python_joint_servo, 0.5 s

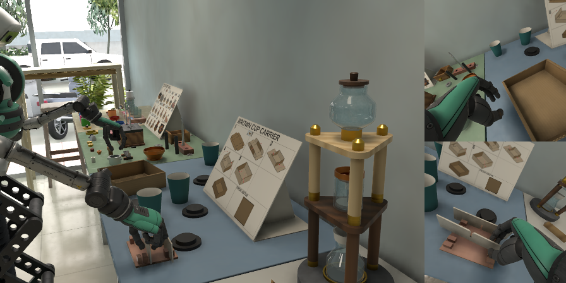R joints 76 96 -105 97 116 -19 -13, 411 -482 48, 2 26 -97, 100 -7 0, 14, tips 15 33 124, 24 62 125, 6 61 125, -10 40 66, -22 39 59. L joints -2 44 -3 131 32 -74 47, 436 237 123, 5 -26 -97, -98 -20 0, 23, tips 15 -28 124, 24 -66 125, 6 -66 125, -10 -40 66, -22 -39 59. Torso joints 268. Base. Camera 251 -1436 557, 33 91 -25, 94 -35 -4
right.servo_j([1.324, 1.679, -1.832, 1.692, 2.018, -0.327, -0.229])
right.gripper.move(0.014)
right.move_thumb(0.015, 0.033, 0.124)
right.move_index(0.024, 0.062, 0.125)
right.move_middle(0.006, 0.061, 0.125)
right.move_ring(-0.010, 0.040, 0.066)
right.move_little(-0.022, 0.039, 0.059)
left.servo_j([-0.033, 0.769, -0.045, 2.285, 0.553, -1.285, 0.815])
left.gripper.move(0.023)
left.move_thumb(0.015, -0.028, 0.124)
left.move_index(0.024, -0.066, 0.125)
left.move_middle(0.006, -0.066, 0.125)
left.move_ring(-0.010, -0.040, 0.066)
left.move_little(-0.022, -0.039, 0.059)
torso.move(0.268)
base.move(0.000, 0.000, 0.000)

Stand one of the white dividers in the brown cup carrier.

right.gripper.move(0.000)
right.move_thumb(0.015, 0.041, 0.125)
right.move_index(0.024, 0.053, 0.125)
right.move_middle(0.006, 0.051, 0.125)
right.move_ring(-0.010, 0.041, 0.065)
left.move_middle(0.006, -0.066, 0.126)
left.move_little(-0.021, -0.039, 0.058)
